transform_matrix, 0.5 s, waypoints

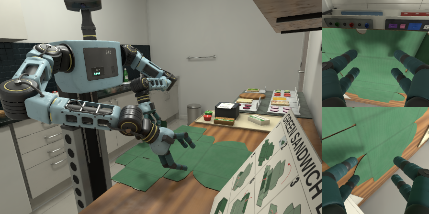R 600 -144 925, 46 57 -68, 4 75 66, 60, tips 18 -38 131, 19 38 131, -19 38 131, -19 -38 131. L 354 24 913, 32 -15 -94, 3 99 -15, 60, tips 18 39 131, 19 -38 131, -19 -38 131, -19 38 131. Base. Camera 860 -671 1247, -52 81 -25, 85 53 -6
right matrix: -0.888 0.044 0.458 0.600 0.334 0.747 0.575 -0.144 -0.317 0.663 -0.678 0.925; gripper: 0.060; thumb: 0.018 -0.038 0.131; index: 0.019 0.038 0.131; middle: -0.019 0.038 0.131; ring: -0.019 -0.038 0.131
left matrix: -0.946 0.031 0.322 0.354 -0.018 0.989 -0.148 0.024 -0.323 -0.146 -0.935 0.913; gripper: 0.060; thumb: 0.018 0.039 0.131; index: 0.019 -0.038 0.131; middle: -0.019 -0.038 0.131; ring: -0.019 0.038 0.131
base: 0.000 0.000 0.000

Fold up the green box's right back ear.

right matrix: -0.804 0.003 0.595 0.676 0.528 0.466 0.710 -0.197 -0.276 0.885 -0.376 0.924; thumb: 0.018 -0.037 0.131
left matrix: -0.929 -0.003 0.371 0.356 -0.003 1.000 -0.001 0.020 -0.371 -0.002 -0.929 0.867; thumb: 0.018 0.038 0.132; ring: -0.019 0.037 0.131
